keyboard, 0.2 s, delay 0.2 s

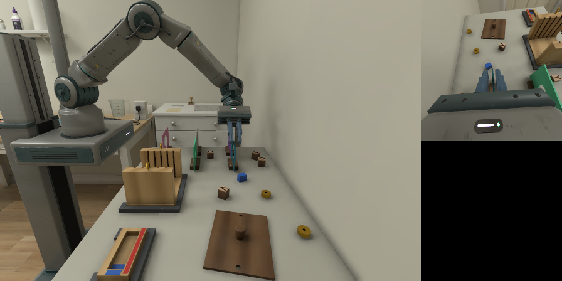R 80 208 621, 1 64 -77, -100 1 0, 15. Base. Camera 316, 0 32 95, 100 -1 0

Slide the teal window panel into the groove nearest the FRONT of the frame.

> f3
